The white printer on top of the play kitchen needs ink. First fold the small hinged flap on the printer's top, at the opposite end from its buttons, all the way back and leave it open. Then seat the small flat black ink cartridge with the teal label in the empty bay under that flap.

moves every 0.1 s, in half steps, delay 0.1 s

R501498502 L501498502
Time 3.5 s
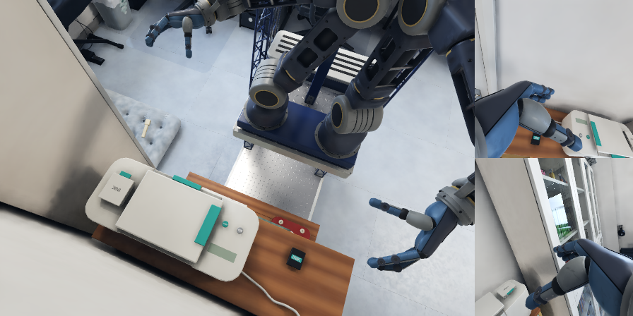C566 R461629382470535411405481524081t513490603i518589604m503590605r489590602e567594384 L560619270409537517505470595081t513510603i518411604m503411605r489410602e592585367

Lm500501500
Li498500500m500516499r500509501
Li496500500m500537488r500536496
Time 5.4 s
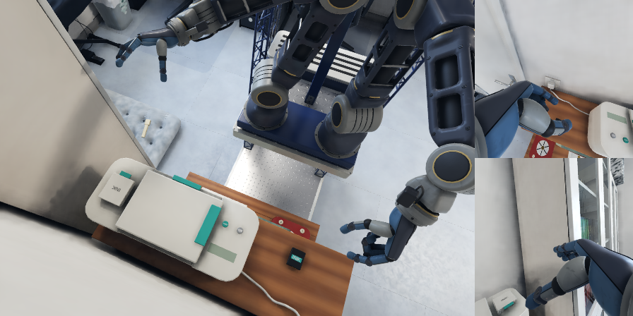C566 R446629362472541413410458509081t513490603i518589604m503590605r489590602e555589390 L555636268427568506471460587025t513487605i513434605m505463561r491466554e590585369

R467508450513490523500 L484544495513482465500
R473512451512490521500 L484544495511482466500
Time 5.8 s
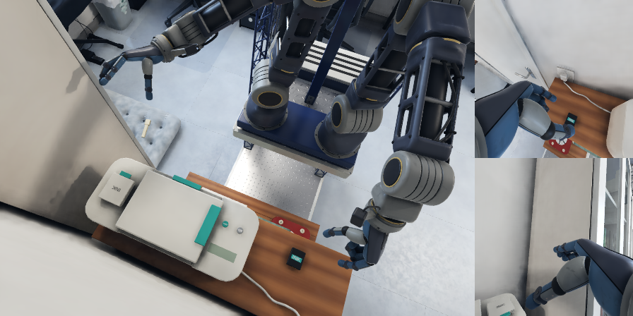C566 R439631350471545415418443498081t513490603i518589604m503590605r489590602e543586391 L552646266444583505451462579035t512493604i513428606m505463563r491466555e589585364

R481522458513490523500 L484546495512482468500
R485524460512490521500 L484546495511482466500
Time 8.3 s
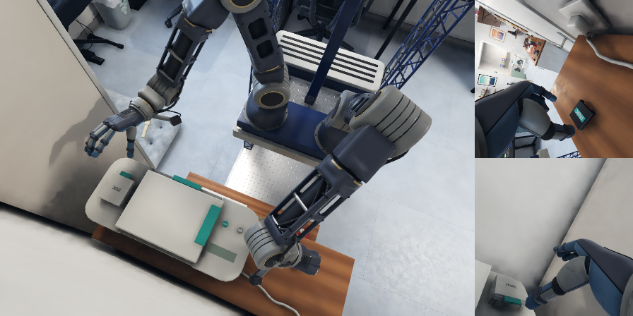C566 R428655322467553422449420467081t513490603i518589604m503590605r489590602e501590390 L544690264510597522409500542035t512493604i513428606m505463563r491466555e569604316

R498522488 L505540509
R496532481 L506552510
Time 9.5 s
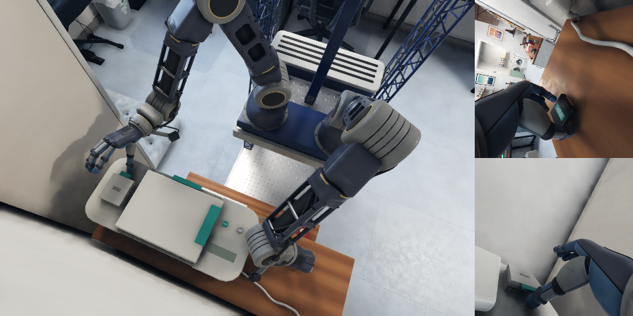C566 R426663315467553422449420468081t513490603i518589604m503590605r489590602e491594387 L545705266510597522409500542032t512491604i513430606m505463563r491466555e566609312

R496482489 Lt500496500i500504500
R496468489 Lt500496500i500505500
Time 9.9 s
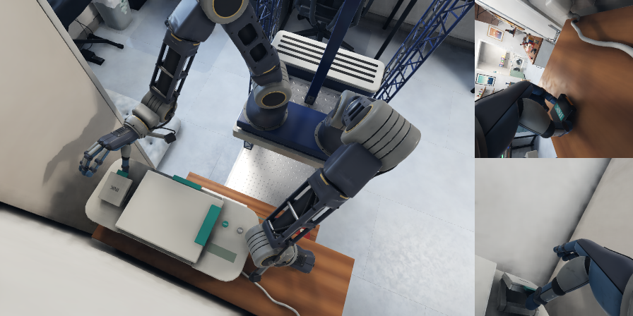C566 R424659312467553422449420467081t512489603i518589604m503590605r489590602e493593386 L545705266510597522409500542025t513486604i512435606m505463563r491466555e566609312

R495452482 Lt500498500
R491456475 Lt501492499i501509498m500500498r500500499
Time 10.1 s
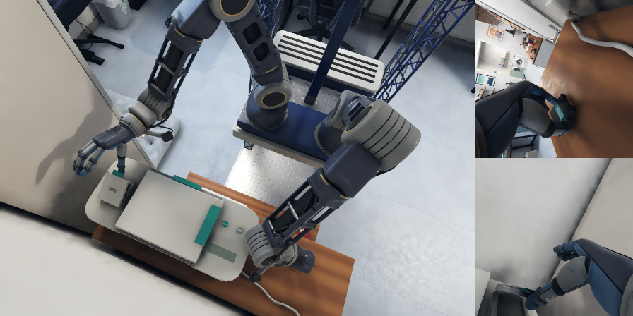C566 R424654310467553422449420467081t512489603i518589604m503590605r489590602e496592386 L545705266510597522409500542024t512486605i512436606m505463563r491466555e566609312

R489460472 L501496502t501486498i502514497m500500497r500500498
R486464467 L502480503t501485497i502514497
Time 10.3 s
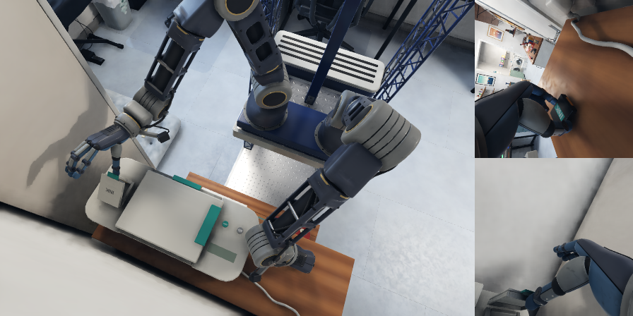C566 R422650307467553422449420467081t512489603i518589604m503590605r489590602e498591386 L545705266510597522409500542023t513486605i512437606m505463562r491466555e566609312

R485470465500500500500 L503460505500502500500t501483497i502514497m500500497r500500498
R485476460 L502434508500510500500m500500497r500500498
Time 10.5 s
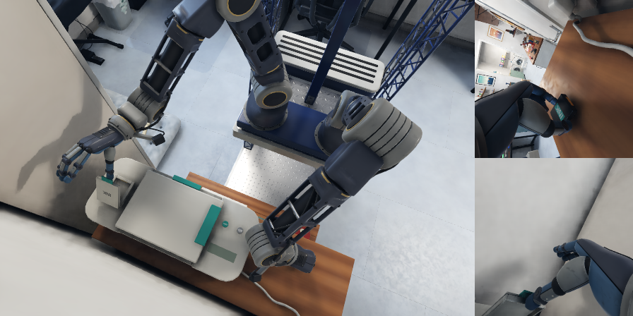C566 R421646303467553422449420467081t512489603i518589604m503590605r489590602e498591385 L545702266510597522409500542022t513485605i513438605m505463560r491466553e566608312

R484482459e479510491 L503416510500520500500t501484497i501515497r500500498e528460542
R485488460 L506408510500526500500m500500497r500500498
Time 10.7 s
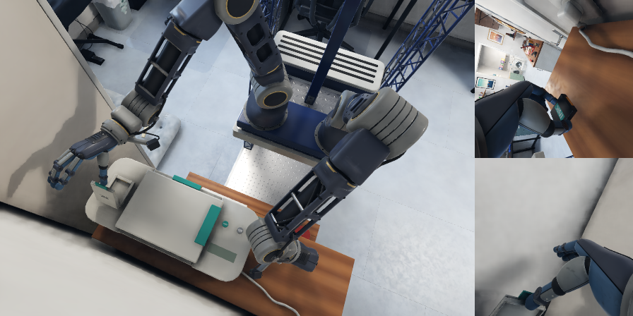C566 R419644298467553422449420467081t512489603i518589604m503590605r489590602e497592384 L545695267511597521411500546022t513485605i513438605m505463558r491466552e568605316

R486494467 L506414510500526500500
R489496472 L503434510500522500500m500500498r500500498
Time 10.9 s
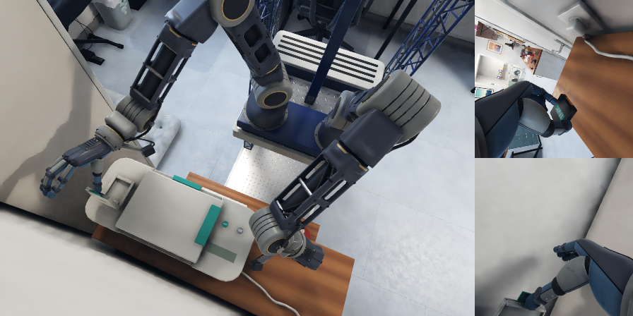C566 R417643294467553422449420467081t512489603i518589604m503590605r489590602e495593383 L546685268513597520416500555022t513485605i512438605m505463556r491466551e571600321

R492500482 L504456507500514500500m500500498r500499498
R497498490 L502478503500508500500
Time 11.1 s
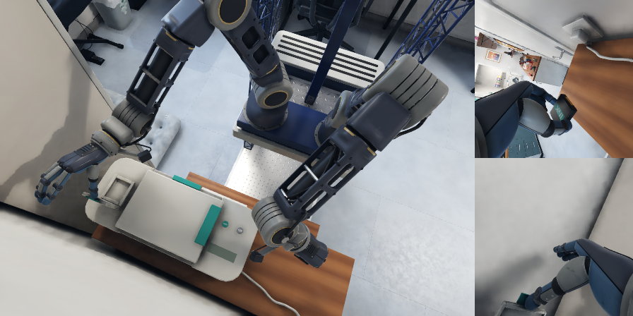C566 R416643291467553422449420467081t512489603i518589604m503590605r489590602e493594381 L546679268515597519421500561022t513485605i512438605m505463555r491466550e573597326

L502490503m500499498r500499498
hold
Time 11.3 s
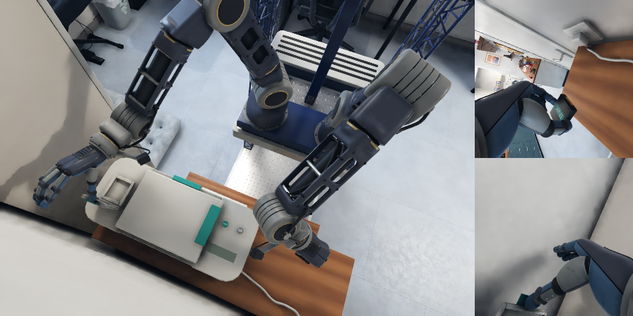C566 R415643290467553422449420467081t512489603i518589604m503590605r489590602e492594380 L546677268515597519422500563022t513485605i512438605m505463554r491465549e574596328

hold
R508494518 L498488501500506500500
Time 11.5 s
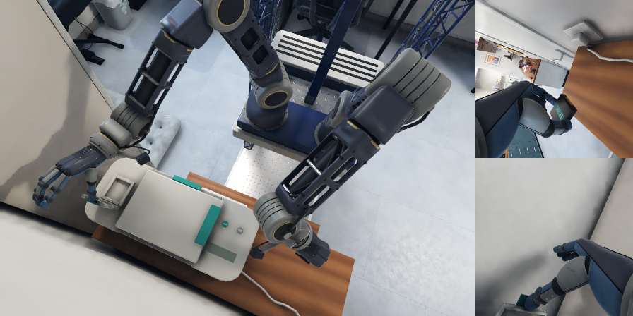C566 R415643290467553422449420467081t512489603i518589604m503590605r489590602e492594380 L546677269515597519422500563023t513485605i512438605m505462553r491465548e574596328

R516490537 L495474503500514500500
R523482561 L491458508500524500500
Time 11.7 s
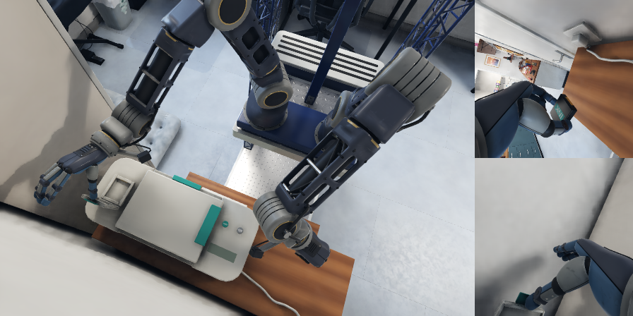C566 R416643292467553422449420467081t512489603i518589604m503590605r489590602e493594381 L546676268516597518424500565023t513485605i512438605m505462553r491465548e574595329

R525476578 L489448509500532500500
R524466587 L486442508500536500500
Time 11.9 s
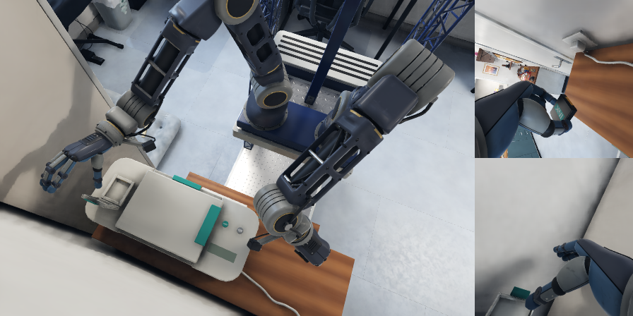C566 R418641299467553422449420467081t513489603i518589604m503590605r489590602e497592383 L545671269518597517431500572023t513485605i512438605m505462553r491465548e575594332

R519460590 L483442507500538500500
R516456590 L478450510500538500500
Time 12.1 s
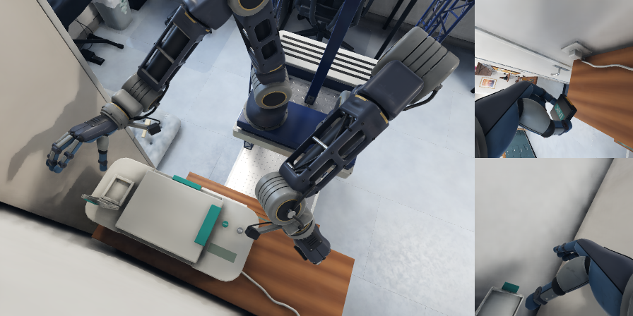C566 R421637309467553422449420467081t513489603i518589604m503590605r489590602e504589387 L543665270520597514442500581023t513485605i512438605m505462553r491465548e577592336

R517456591 L471460514500538500500
R517456591 L461472517498538501500
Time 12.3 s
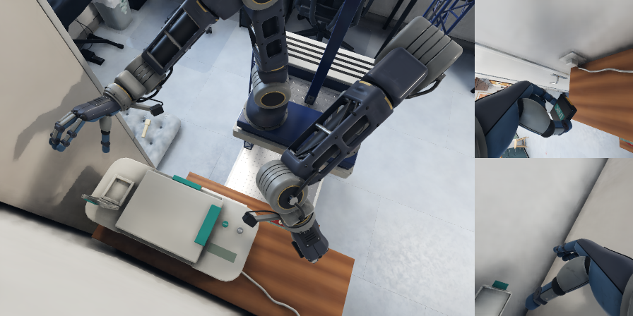C566 R422633318467553422449420467081t513489603i518589604m503590605r489590602e511587389 L541660270522597511454500589023t513485605i512438605m505462553r491465548e579590340

R517456591 L453482519498538501500
R516456590 L448492522500538500500
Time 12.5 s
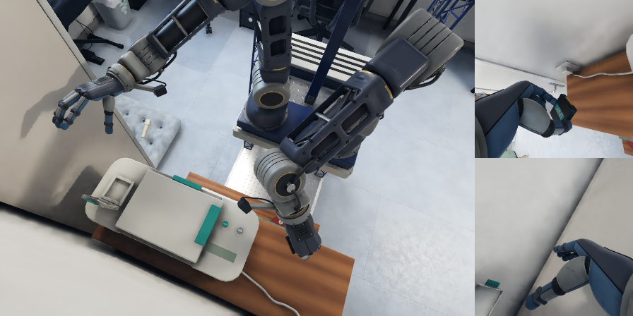C566 R424628328467553422449420467081t513489603i518589604m503590605r489590602e517586391 L536658272523597507467501594023t513485605i512438605m505462553r491465548e579589343

R516456590 L445498524501538502500
R514458586 L442500523501538502500
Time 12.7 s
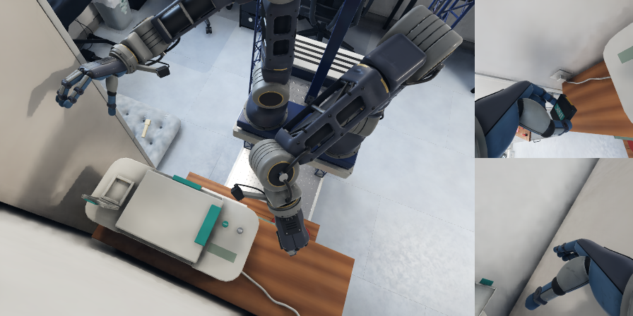C566 R425624337467553422449420467081t513489603i518589604m503590605r489590602e523585392 L530657274524597505481500598023t513485605i512438605m505462553r491465548e579589345

R515462579 L443500525500538500500
R511472560 L443500525500538500500
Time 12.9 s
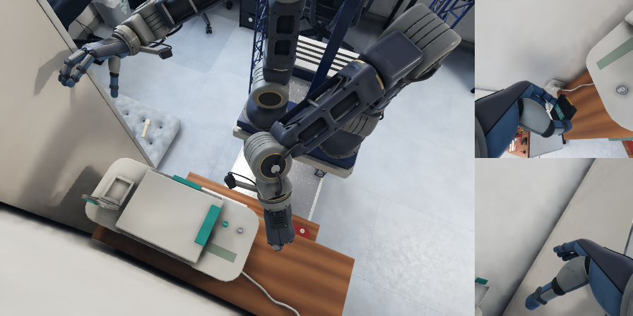C566 R427619346467553422449420467081t513489603i518589604m503590605r489590602e527585392 L524657276524597502495500600023t513485605i512438605m505462553r491465548e578589346

R506480540 L443498525500538500500
R505488520 L442498523498538501500
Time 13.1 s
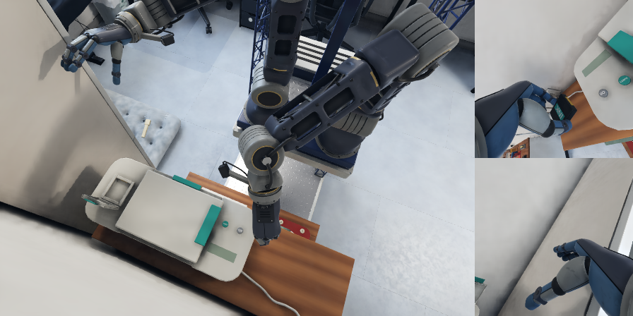C566 R428617351467553422449420467081t513489603i518589604m503590605r489590602e529585393 L517658278524597498509500600023t513485605i512438605m505462553r491465548e578589346

L444500522498536501500
L445500524500538500500e496504489
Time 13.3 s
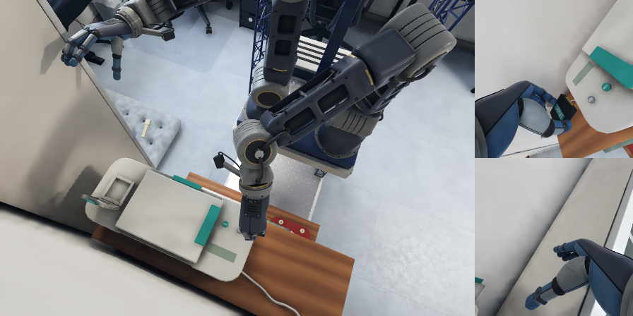C566 R428616353467553422449420467081t513489603i518589604m503590605r489590602e529585393 L511658280524597494523500597023t513485605i512438605m505462553r491465548e577589346

L445500524501538502500
L445500524501538502500
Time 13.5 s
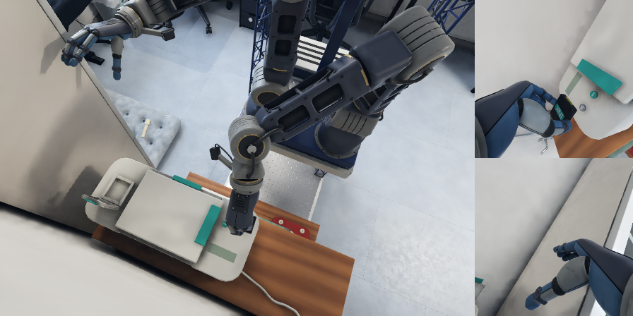C566 R428616353467553422449420467081t513489603i518589604m503590605r489590602e530585393 L505658283523597491536500593023t513485605i512438605m505462553r491465548e576589345

L443498525500538500500
L442498523500538500500
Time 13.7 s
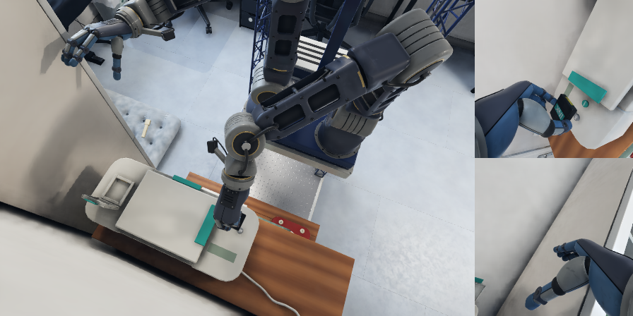C566 R428616353467553422449420467081t513489603i518589604m503590605r489590602e530585393 L498658285521597488549500587023t513485605i512438605m505462553r491465548e576590343

L444500522501538502500
L445500524501538502500
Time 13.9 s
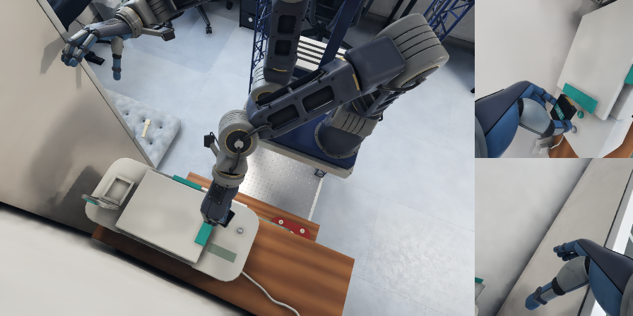C566 R428616353467553422449420467081t513489603i518589604m503590605r489590602e530585393 L492658287520597485561500579023t513485605i512438605m505462553r491465548e574590342

R502498503 L445500524498536501500
L443500525498538501500
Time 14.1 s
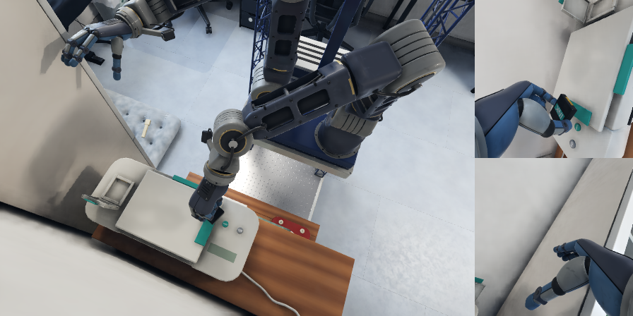C566 R428616353467553422449420467081t513489603i518589604m503590605r489590602e530585393 L486658289517597483571500570023t513485605i512438605m505462553r491465548e573591340

L445500524500538500500
L446498523500538500500
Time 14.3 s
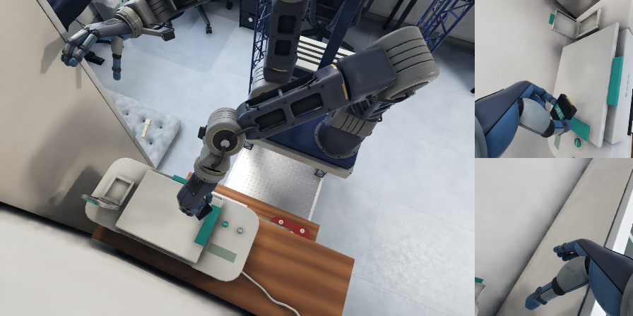C566 R428616353467553422449420467081t513489603i518589604m503590605r489590602e529585393 L479658292514597480580500559023t513485605i512438605m505462553r491465548e571593337

L445498524500538500500e484522459
L445500524501538502500
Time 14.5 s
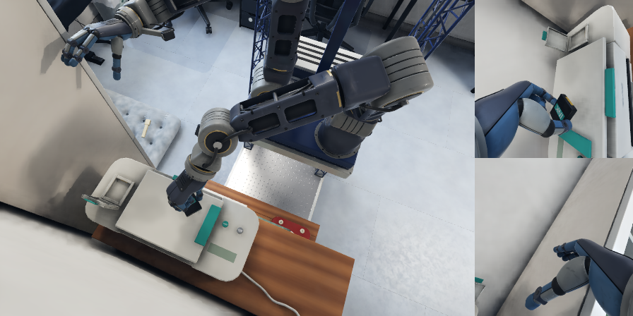C566 R428616353467553422449420467081t513489603i518589604m503590605r489590602e529585393 L473659294512597479588500548023t513485605i512438605m505462553r491465548e570594334

L446500521501538502500
L444498522500538500500
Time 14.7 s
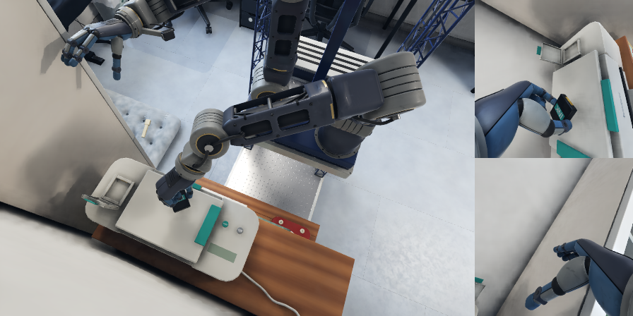C566 R428616353467553422449420467081t513489603i518589604m503590605r489590602e529585393 L467659296508597478594500535023t513485605i512438605m505462553r491465548e568597329

L444498522500538500500
L444500522501538502500
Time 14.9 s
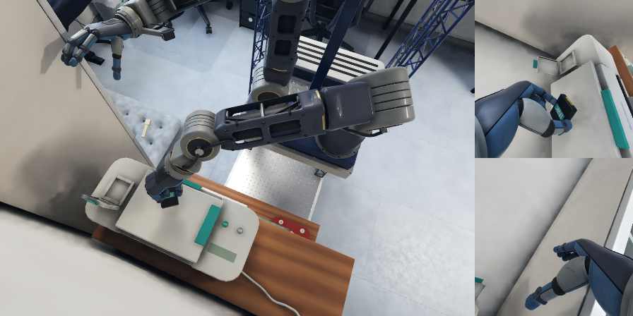C566 R428616353467553422449420467081t513489603i518589604m503590605r489590602e529585393 L460659298506597477598499521023t513485605i512438605m505462553r491465548e565600325

L445500524501538502500
L446500523498536501500
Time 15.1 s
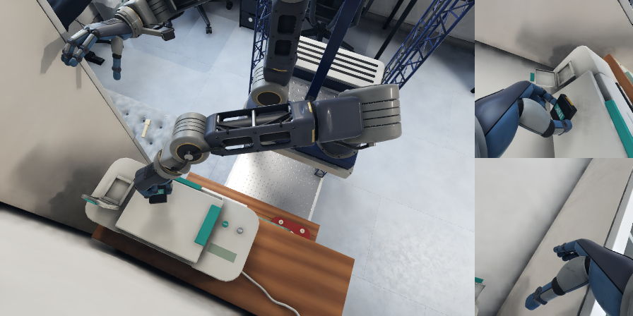C566 R428616353467553422449420467081t513489603i518589604m503590605r489590602e530585393 L454659300502597476600500507023t513485605i512438605m505462553r491465548e561605320

L444500522498538501500
L441504522500538500500t500484497r500499499
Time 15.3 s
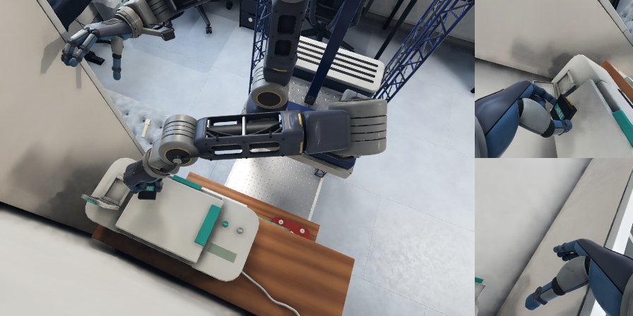C566 R428616353467553422449420467081t513489603i518589604m503590605r489590602e530585393 L448659303498597476600500493023t513485605i512438605m505462553r491465548e557609316

L437508519500536500500
L431518516500534500500
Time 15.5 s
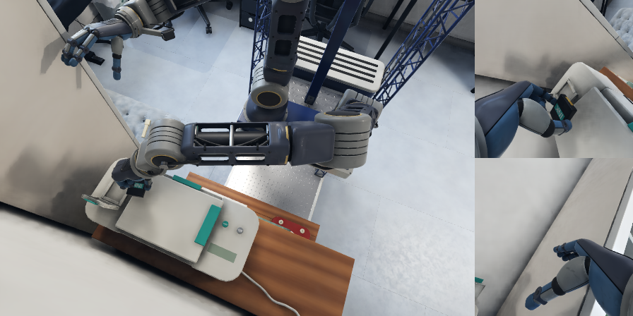C566 R428616353467553422449420467081t513489603i518589604m503590605r489590602e530585393 L441660305495597477598500479023t512485605i512438605m505462553r491464547e551615313

L430530510500528500500
L443532505500518500500
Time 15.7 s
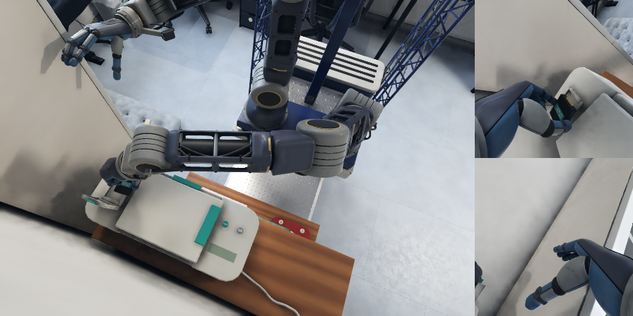C566 R428616353467553422449420467081t513489603i518589604m503590605r489590602e530585393 L431663306492597478594499466023t512485605i512437605m505462553r491464547e539627313

L463524503500510500500
L482512501
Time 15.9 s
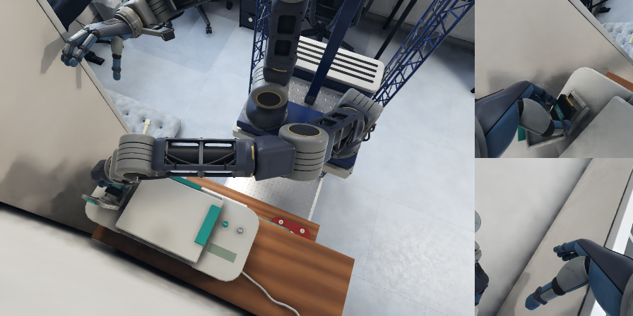C566 R428616353467553422449420467081t513489603i518589604m503590605r489590602e530585393 L428666306492597478593499462023t512485605i512437605m505462553r491464547e535630313

L496502500498502501500
hold
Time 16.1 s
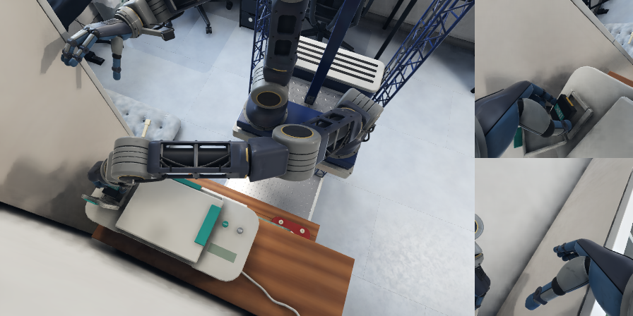C566 R428616353467553422449420467081t513489603i518589604m503590605r489590602e530585393 L426667306492597478592499461023t512485605i512437605m505462553r491464547e532632314

L504496503
hold
